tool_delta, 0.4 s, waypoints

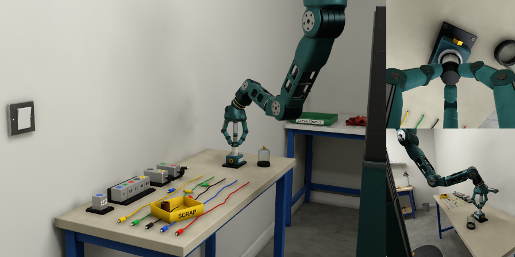R 178 419 1947, 0 100 1, 83 0 -56, 25, tips 0 -21 152, 18 10 152, -18 10 152. Base. Camera 519, 0 18 98, 100 0 0

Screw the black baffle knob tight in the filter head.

R501500500500500396503t500499501i499500501m501500501 B500500500
